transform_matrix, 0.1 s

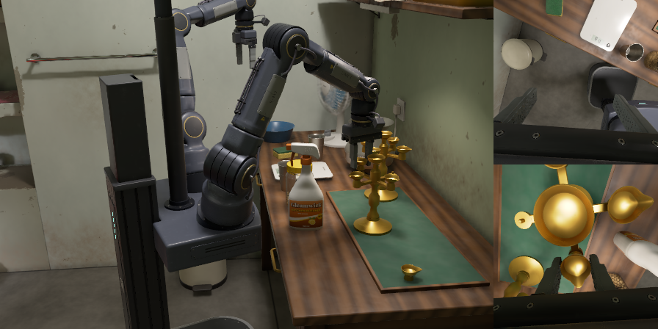R 494 -154 197, 0 0 -100, -100 -1 0, 39. L 372 417 430, 0 0 -100, 0 -100 0, 110. Base. Camera -373 -1369 727, 36 87 -34, 92 -39 -3
right matrix: 0.009 -1.000 0.002 0.494 -1.000 -0.009 0.003 -0.154 -0.003 -0.002 -1.000 0.197; gripper: 0.039
left matrix: 1.000 0.000 -0.002 0.372 0.000 -1.000 -0.002 0.417 -0.002 0.002 -1.000 0.430; gripper: 0.110
base: 0.000 0.000 0.000

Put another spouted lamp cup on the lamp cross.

right matrix: 0.009 -1.000 0.001 0.494 -1.000 -0.009 0.003 -0.153 -0.003 -0.001 -1.000 0.188; gripper: 0.029
left matrix: 1.000 0.000 -0.001 0.371 0.000 -1.000 -0.001 0.417 -0.001 0.001 -1.000 0.430
